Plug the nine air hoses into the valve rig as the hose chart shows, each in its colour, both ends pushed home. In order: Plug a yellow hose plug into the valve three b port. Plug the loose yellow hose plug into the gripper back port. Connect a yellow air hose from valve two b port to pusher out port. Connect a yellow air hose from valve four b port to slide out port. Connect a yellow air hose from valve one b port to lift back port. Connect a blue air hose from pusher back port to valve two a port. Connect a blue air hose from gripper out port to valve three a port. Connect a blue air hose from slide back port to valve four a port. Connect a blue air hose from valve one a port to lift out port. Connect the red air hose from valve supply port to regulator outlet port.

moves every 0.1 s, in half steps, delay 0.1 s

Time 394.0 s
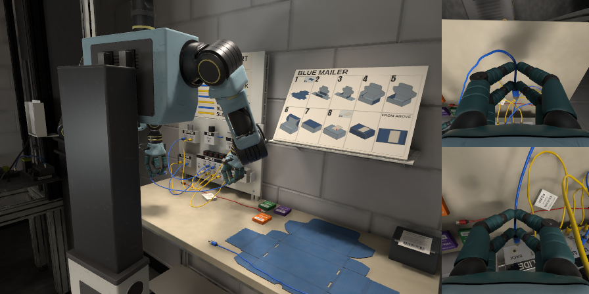C511 R514599537484597517425476562000t519493630i519505630m481507631r481492631e523543450 L434589526500600500424500565001t519509631i519492630m481492630r481508630e360537509

Ri500494497m500492496r500508496
Rt500506498i500492497m500490496r500510496
R500498497t500506497m500489495r500511495
hold
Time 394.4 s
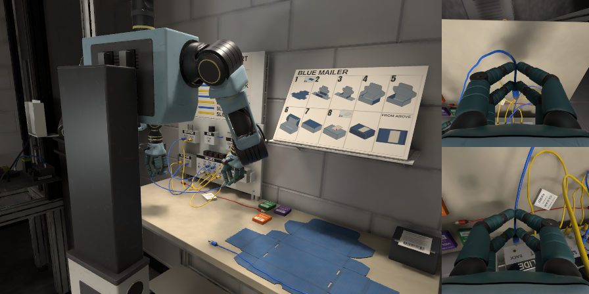C511 R514600537484597518425476562000t519493631i519506630m481508631r481492631e523543450 L435589526500600500424500565001t519509631i519492630m481492630r481508630e360537509

Rt500506497i500491496
R501498499500502500500
R507500504504508496500
R514500512509514492500
R517502515507514493500
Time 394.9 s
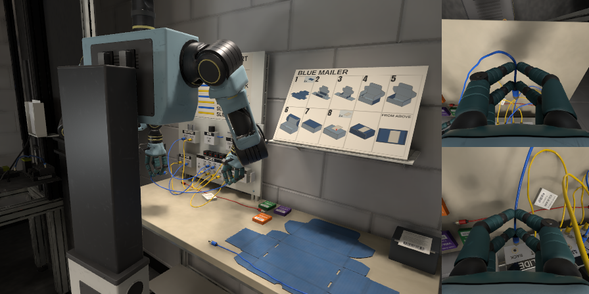C511 R515599537484597519426476563000t519493630i519506630m481507631r481492631e523543450 L435589526500600500424500565001t519509631i519492630m481492630r481508630e360537509

R514504515
R511506512
R507506510
R507504507
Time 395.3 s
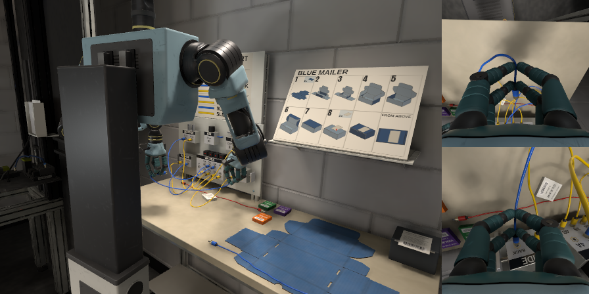C511 R517600540489597523430476567000t519493630i519505630m481507631r481492631e523543451 L435589526500600500424500565001t519509631i519492630m481492630r481508630e360537509

R506500506
Rt500504499i500494498m500492497r500508497
R504498502
hold
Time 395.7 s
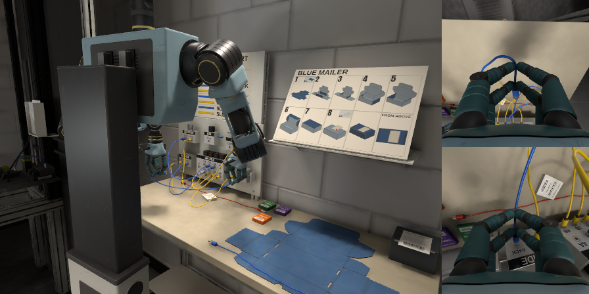C511 R518601541488597523430476567000t519493631i519506630m481507631r481492631e522542452 L434589526500600500424500565001t519509631i519492630m481492630r481508630e360537509

Rt500505498
Rr500509497
hold
R506498503i500493497r500509496
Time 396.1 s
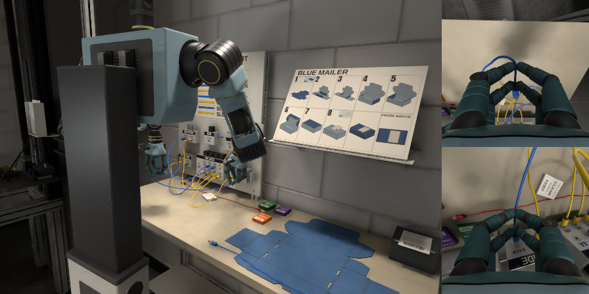C511 R518601541488597523430476567000t519493631i519506630m481507631r481492631e522542453 L434589526500600500424500565001t519509631i519492630m481492630r481508630e360537509

R508496506m500491496
R510496507
R511498509
R512500510 L501500499
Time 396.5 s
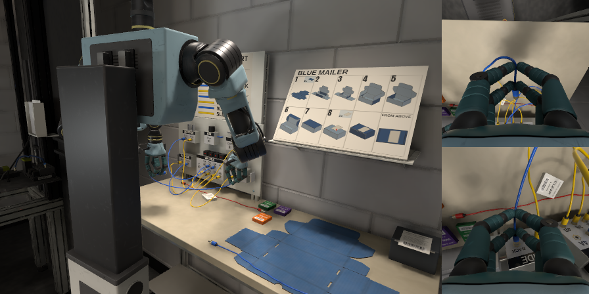C511 R519601542488597522430476567000t519493631i519506630m481507631r481492631e523542453 L434589526500600500424500565001t519509631i519492630m481492630r481508630e360537509

R514500512
R512500510
R514498509t500506497i500492496m500493497r500507497
Ri500491496m500491496r500509496
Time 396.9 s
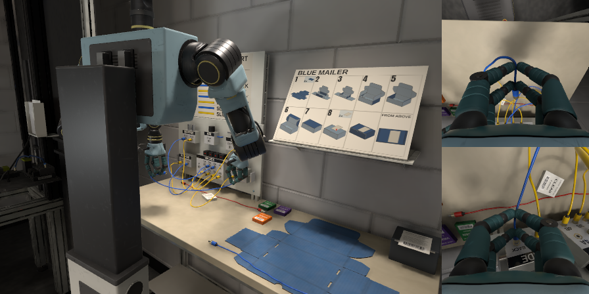C511 R519601543488597522429476567000t519493631i519505630m481505630r481494630e523541455 L434589526500600500424500565001t519509631i519492630m481492630r481508630e360538509

R514500509t500507497i500490495m500490496r500510496
Rt500508497i500489495m500488495r500511495
Rt500508496i500487494m500487494r500513494
Rt500509496i500486493m500486493r500514493
